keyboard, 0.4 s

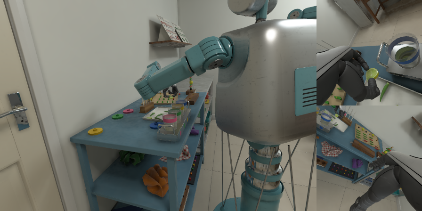R 668 47 1069, 0 100 0, -76 0 65, 96, tips 15 -12 123, 21 106 124, 4 106 125. L 62 269 1075, -3 100 -1, -86 -3 -51, 13, tips 17 -27 106, 17 -67 107, 6 -43 73. Base. Camera 378, -2 28 96, 100 7 0

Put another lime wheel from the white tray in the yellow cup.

L> d15 r23 s81 q7
